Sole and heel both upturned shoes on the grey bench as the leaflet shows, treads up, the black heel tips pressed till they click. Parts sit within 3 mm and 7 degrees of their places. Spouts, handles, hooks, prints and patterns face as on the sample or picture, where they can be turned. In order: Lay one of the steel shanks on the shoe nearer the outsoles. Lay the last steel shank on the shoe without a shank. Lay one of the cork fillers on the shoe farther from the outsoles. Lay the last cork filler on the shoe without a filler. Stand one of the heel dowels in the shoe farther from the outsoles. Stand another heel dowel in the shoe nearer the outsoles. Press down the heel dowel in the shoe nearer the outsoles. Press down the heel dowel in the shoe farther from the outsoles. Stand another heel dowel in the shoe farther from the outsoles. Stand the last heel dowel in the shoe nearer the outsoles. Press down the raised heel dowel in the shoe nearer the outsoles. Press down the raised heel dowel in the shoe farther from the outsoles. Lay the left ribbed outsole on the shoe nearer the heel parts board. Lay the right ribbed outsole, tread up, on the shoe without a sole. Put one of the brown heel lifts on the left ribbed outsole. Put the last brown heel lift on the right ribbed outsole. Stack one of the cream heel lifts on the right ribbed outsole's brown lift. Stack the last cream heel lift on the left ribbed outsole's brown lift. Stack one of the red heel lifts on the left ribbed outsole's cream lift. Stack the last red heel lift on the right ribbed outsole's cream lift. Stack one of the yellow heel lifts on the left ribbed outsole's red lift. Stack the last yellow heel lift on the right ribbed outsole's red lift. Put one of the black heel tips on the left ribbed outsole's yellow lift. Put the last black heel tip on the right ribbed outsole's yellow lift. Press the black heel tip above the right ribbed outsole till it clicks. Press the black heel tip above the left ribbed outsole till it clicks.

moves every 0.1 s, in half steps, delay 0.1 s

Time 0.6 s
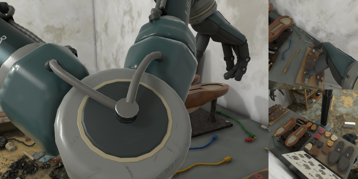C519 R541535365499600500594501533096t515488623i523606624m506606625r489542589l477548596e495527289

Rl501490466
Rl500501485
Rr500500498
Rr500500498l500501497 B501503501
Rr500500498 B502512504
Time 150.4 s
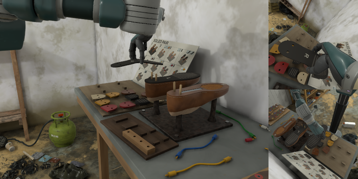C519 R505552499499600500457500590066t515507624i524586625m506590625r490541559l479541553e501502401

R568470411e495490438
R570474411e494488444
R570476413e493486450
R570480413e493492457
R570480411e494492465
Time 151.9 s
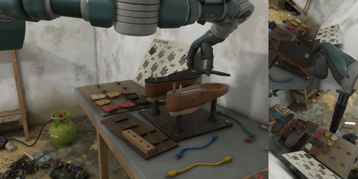C519 R555550437499600499457500590066t515507624i524586625m506590625r490541559l479541553e499501378

R496502503
hold
R496498501
Rt499507500i500497500r500501499
hold
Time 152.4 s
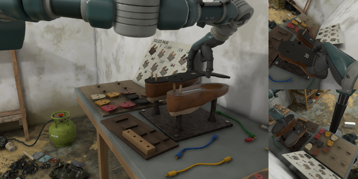C519 R555551437499600499457501590066t515507624i524586625m506590625r490542558l479541553e499501378

hold
hold
hold
R494498503
hold
hold
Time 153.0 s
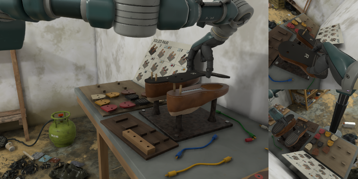C519 R555551438499600499457501590066t514507624i524586625m506590625r490542558l479541553e499501378

R496496501
hold
R496498501
R496504501500502500500
R496510501
R494512499t501507500
R494512499500502500500
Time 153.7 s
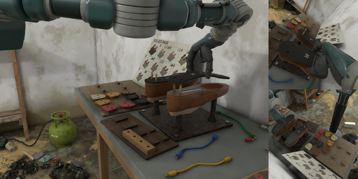C519 R555552438499600499458500591066t514507624i524586625m506590625r490542558l479541553e499502377

R494510501
R494510503e503500508
R496508501
R498506498
R498506498
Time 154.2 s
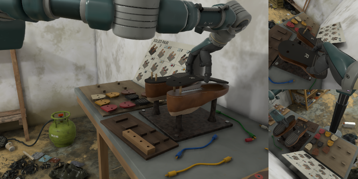C519 R554555438499600499458500591066t515507624i524586625m506590625r490542558l479541553e498502377

R498504502
R498502502
R496502501
hold
hold
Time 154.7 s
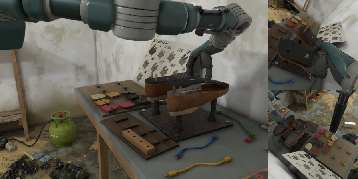C519 R555557438499600499458500591066t515507624i524586625m506590625r490542558l479541553e498503378

hold
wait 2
R496490501
R496484501
R496480501500498500500
R496480501
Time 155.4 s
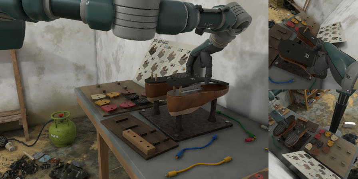C519 R555555437499600499458500591066t515507624i524586625m506590625r490542558l479541553e498502377

hold
hold
R496498501
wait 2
R496500501
R496504501
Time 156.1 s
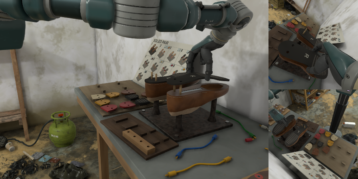C519 R555553438498600499458500591066t515507624i524586625m506590625r490542558l479541553e499502377

R494508503
R494510503t502507500i500497500m499496499
R496508501
R498506498
R498504500
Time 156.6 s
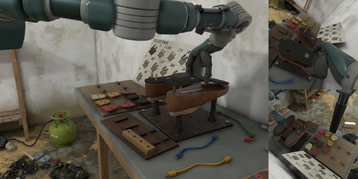C519 R555556438498600499458500591066t516506624i524586625m505590625r490542558l479541553e498503378

R498504502t499507500m500497500
R496502503
R494502501
hold
R496500499
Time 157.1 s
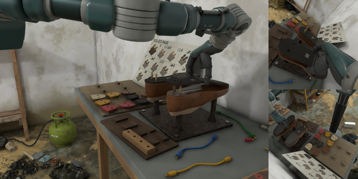C519 R555557438499600499458500591067t515507624i524586625m505590625r490542558l479541553e498503378

hold
hold
hold
R496490501
R496482501
R496478501500498500500
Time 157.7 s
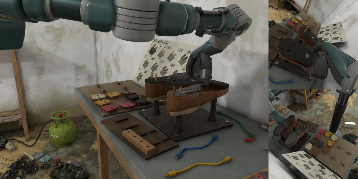C519 R555557438498600499458500591067t515507624i524586625m505590625r490542558l479541553e498503378

R496482501
R496488501
R496494501
hold
hold
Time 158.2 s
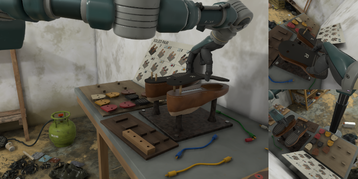C519 R555554437498600499457500590067t515507624i524586625m505590625r490542558l479541553e499502378

Rt499507500
hold
hold
hold
R496500503
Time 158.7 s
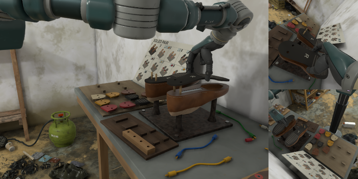C519 R555554438498600499457500590066t515507624i524586625m506590625r490542558l479541553e499502378

R494504503
R494508503
R496508499
R497506496
R498504498
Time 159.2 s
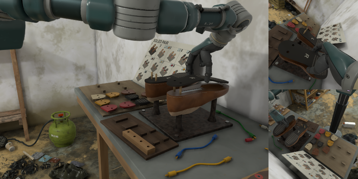C519 R555555438498600499457500590066t514507624i524586625m506590625r490542558l479541553e499503378

R498504502
R496504503
hold
R496500499
hold
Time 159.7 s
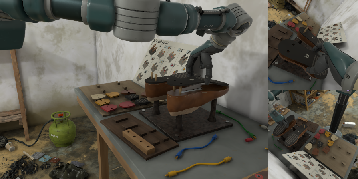C519 R555557438498600499457500590066t515507624i524586625m506590625r490542558l479541553e499504379

hold
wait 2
R496490501
R496484501
R496480501
R494480501
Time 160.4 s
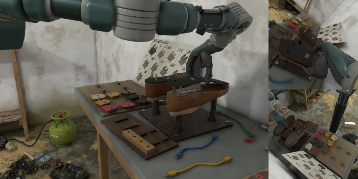C519 R555556438498600499457500590066t515507624i524586625m506590625r490542558l479541553e499503378

hold
hold
hold
hold
R496496501
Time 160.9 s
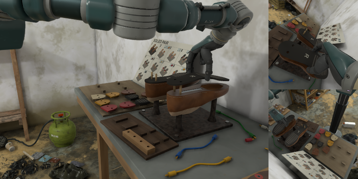C519 R555553438498600499457500590066t514507624i524586625m506590625r490542558l479541553e499502378

hold
hold
hold
R496500501e501496504
R496504501500502500500e500496502
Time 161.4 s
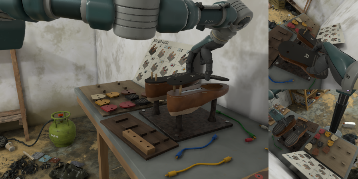C519 R555553438498600499457500590066t514507624i524586625m506590625r490542558l479541553e499502378

R494508503
R494510503
R496508501
R498506498
R498504498
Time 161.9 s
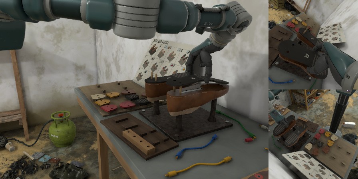C519 R555556437498600499458500591066t514507624i524586625m506590625r490542558l479541553e499502378

R496504503
R496502503
R494502501t501507500m501496500
hold
hold
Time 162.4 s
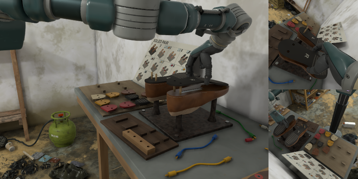C519 R554557438498600499458500591066t515507624i524586625m506590625r490542558l479541553e498503378

hold
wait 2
R496496503498500498500
R497496505493500497500
R495498507489500494500
R495502505486500492500
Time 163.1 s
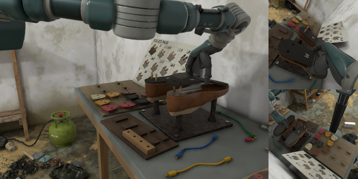C519 R555557438499600496458503591066t515507624i524586625m507590625r490542558l479541553e499503378

R494502503486500492500
R496502503489500494500
R496500503
R496500501498500498500
hold
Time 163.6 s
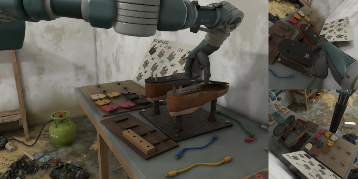C519 R554558438504599487458514590066t515507624i524586625m507590625r490542558l479541553e499501379

hold
hold
R498498498t502507500m499496499
R499498494
R501498492
R501498494
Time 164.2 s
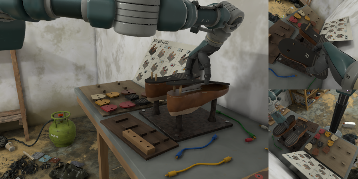C519 R555558437504599487458514590066t516507624i524586625m506590625r490542558l479541553e499501378

hold
Rt498507500
hold
R496496499
hold
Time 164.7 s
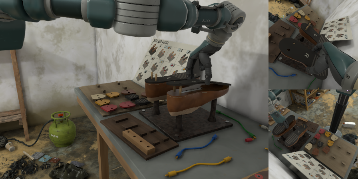C519 R555558437504599487458514590066t517507624i524587625m506590625r490542558l479541553e499501378

hold
R494498503500490500500t498508500i500496500m501496500
R495498505500482500500t497509500i500495500
R493498507500480500500m501495500r500501499l500500499
R495498505500480500500r500501498
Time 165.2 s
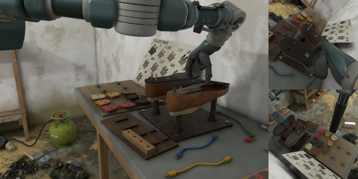C519 R555558438505599487450514585066t516508625i524587625m506590625r490542558l479541552e499501381

hold
hold
R496498499
hold
hold
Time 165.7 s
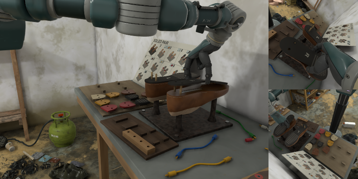C519 R555558438506599488446513583066t517508625i524587625m506590625r490543556l478541551e500501383

R496498501500502500500t496507499
R496498499500508500500
R496498499500512500500t496506500
R498498498500510498500i500495500
R498498500500508498500i500496500m500496499r500500501
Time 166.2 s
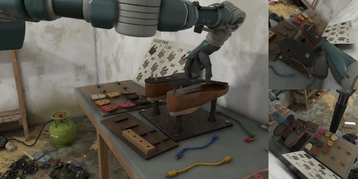C519 R555558437505599487452514587066t514507624i524586625m506590625r490543556l478541551e499502380

R496498503500508500500m500496500l500500501
hold
Rt500507500
Rt501507500
Rr500499500
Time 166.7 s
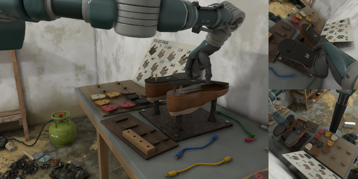C519 R555558438504599487455514588066t513507624i524586625m507590625r490543557l478541552e499502380

Rt501507500
hold
Rt501508500
R494498501495500497500t501509500m500495499r500501500
R494498501491502495500i499496500r499501499l500500499
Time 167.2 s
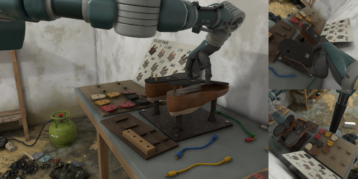C519 R555558438505599486455515588066t514507624i524586625m507590625r490542557l478541552e499502379

R494496501493506497500
R496496501498510500500t501509500m499495500e497492496
R496498501500512500500
R496498501500512500500
R494498503500508500500
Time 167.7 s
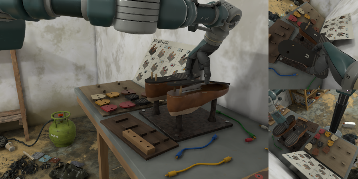C519 R554558437505598483462518591066t513507624i524586625m506590625r489543557l478541551e499500378

R496498503t503509500r500500499
hold
hold
R496498501500494498500
R496498501500488498500
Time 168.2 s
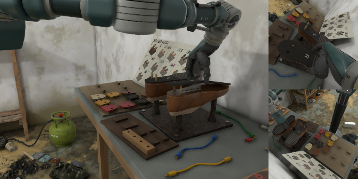C519 R555558438505598483463518591066t514507625i524586625m506590625r490543556l478541551e499500378

R498498500500488500500
R498498498500490500500
R496498499500494500500
R496498499500496500500
hold
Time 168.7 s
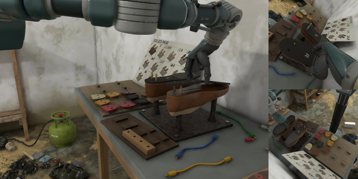C519 R555558438506598483455518588066t517507625i523586625m505589625r490543556l478541551e499500380

R496498501500498500500t498509499
hold
hold
hold
R498498498500498500500
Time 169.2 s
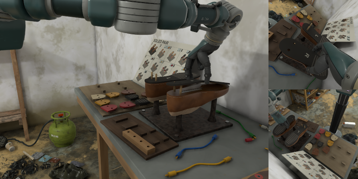C519 R555558438506598484455517587066t516507624i523586625m505590625r490543556l478541551e499500380

R498498498500496500500
R498498498500494498500
Rt497508500i501495500
hold
R496498501500498500500
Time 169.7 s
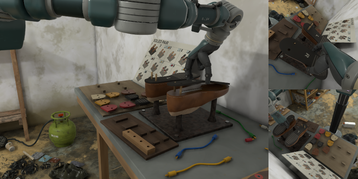C519 R555558437507598484452518586066t516507624i524587625m505590625r490543556l478541551e499500380

hold
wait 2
R498498498502506502500
R498498498505510503500
R498498498511510504500
R498498498515506507500
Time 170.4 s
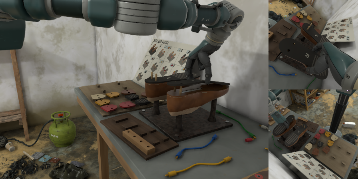C519 R555558437505599485455516588066t515507624i524586625m506590625r490543556l478541551e499501379

R499498496517502507500
R498498498517500505500
R498500500511500502500
R498498500504500501500
hold
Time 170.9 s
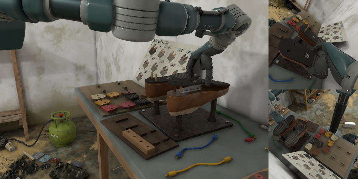C519 R555558437500600498458502591066t514507624i524586625m506590625r490543556l478541551e498504378

hold
hold
R494498501
R492498501
R492498501t500508500i499497500m501496499
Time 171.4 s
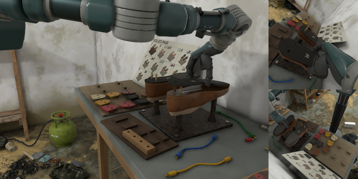C519 R555558437500600499457501590066t514507624i524586625m506590625r490543556l478541551e498504377

R492498501r500500501
Rt501507500
Rl501500501
hold
Rt502507500
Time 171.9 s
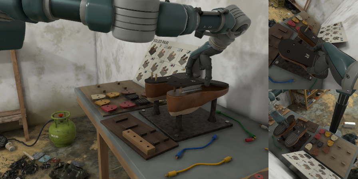C519 R555558437500600499457501590066t514507624i524586625m507590625r490543557l478541552e498504377

hold
hold
R496500501r500500501
R496504501
R496504503
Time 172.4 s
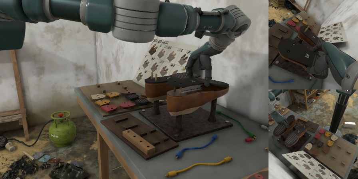C519 R555559437500600499457501590066t514507624i524586625m507590625r490543558l478541552e498504377

R496504503
R496504503
R496504503
hold
hold
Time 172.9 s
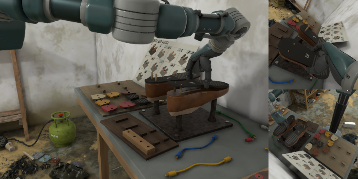C519 R555560438499600499457501590066t515507624i524586625m507590625r490543558l478541552e498505378

hold
R496500501500498500500
R496504501500496500500
R496506501t502507500m499497500
R498506498500498500500
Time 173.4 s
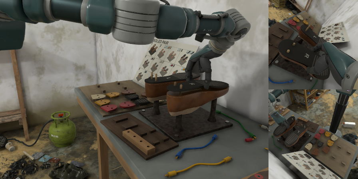C519 R555561438499600499456501590066t515507624i524586625m507590625r490543558l478541552e498505378

R498506498
R496506501500502500500
R496508501
R496506501500502498500
R496504501500502498500
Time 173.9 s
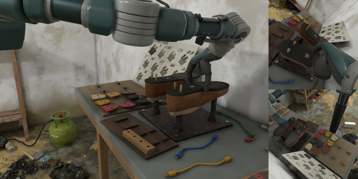C519 R555563437499600499456501590066t516507624i524586625m506590625r490543558l478541552e498506379

Rt499507500
hold
hold
Rt500503500i500499500m500498500
Rt501500500i500499500m500499500
Rt500499500i500501500m500501500
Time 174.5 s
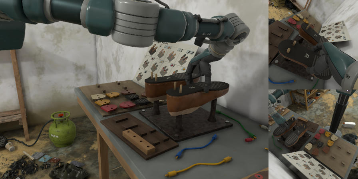C519 R555564437500600499457501590067t515506624i524586625m506590625r490543558l478541552e498506378

Rt500499500i500502500m500502500
Rt500498500i500503500m500503500
Rt500497500i500503500m500503500
Rt500495500i500506500m500504500r500499503l500499502
Rm500502500r500498504l501498503
